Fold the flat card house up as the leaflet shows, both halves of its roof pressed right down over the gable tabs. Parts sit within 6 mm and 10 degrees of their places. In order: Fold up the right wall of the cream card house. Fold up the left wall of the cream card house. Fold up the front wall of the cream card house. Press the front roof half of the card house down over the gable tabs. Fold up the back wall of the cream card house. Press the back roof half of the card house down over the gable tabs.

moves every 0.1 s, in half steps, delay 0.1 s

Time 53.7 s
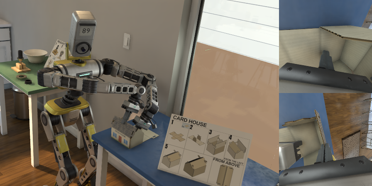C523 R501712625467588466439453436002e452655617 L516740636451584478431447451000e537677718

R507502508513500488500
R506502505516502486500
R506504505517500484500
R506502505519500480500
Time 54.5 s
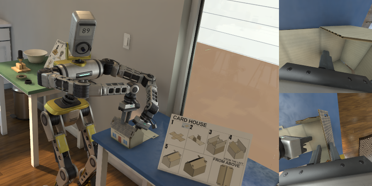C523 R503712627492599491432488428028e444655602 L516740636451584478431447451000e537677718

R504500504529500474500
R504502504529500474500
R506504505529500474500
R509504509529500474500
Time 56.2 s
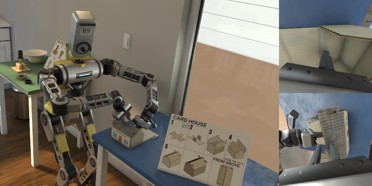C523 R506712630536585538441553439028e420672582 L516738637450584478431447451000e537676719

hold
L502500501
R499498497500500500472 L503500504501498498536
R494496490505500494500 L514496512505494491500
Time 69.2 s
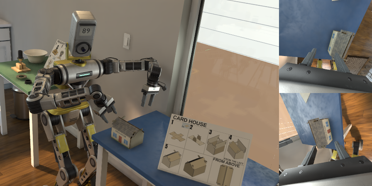C523 R484694606538583541443556440060e394666573 L533693652485598485433479429060e538653731

done
